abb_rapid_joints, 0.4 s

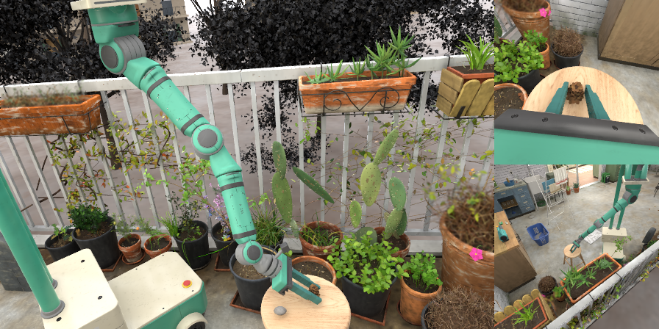R joints 64 52 129 34 162 46 -129, 282 -691 475, 56 -53 -64, -68 -73 1, 42. Camera -328 -1247 1384, 51 74 -45, 79 -60 -9
MoveAbsJ [64.4,52.0,129.3,34.3,161.9,45.9,-129.0], vmax, fine, tool0;
g_MoveTo 41.5;

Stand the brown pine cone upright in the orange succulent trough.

MoveAbsJ [64.3,52.1,129.3,34.5,161.9,46.1,-129.0], vmax, fine, tool0;
g_MoveTo 29.3;
